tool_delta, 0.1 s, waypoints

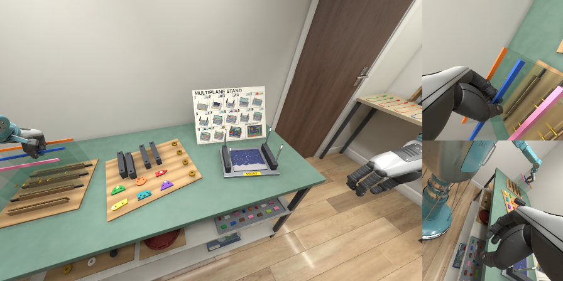R 390 326 204, 0 100 0, -100 0 4, 26, tips 16 26 125, 24 67 126, 6 68 126. L -654 386 389, -32 94 -11, 29 -1 -96, 0, tips 15 -39 124, 24 -54 125, 6 -54 126. Base. Head 4 39. Camera 557, 0 63 77, 100 0 0

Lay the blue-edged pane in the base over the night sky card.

R500500500500500500501t500500500i500501500m501500500 L496501461500499500500t503480492i498509497m499511495 B501500500 E504502
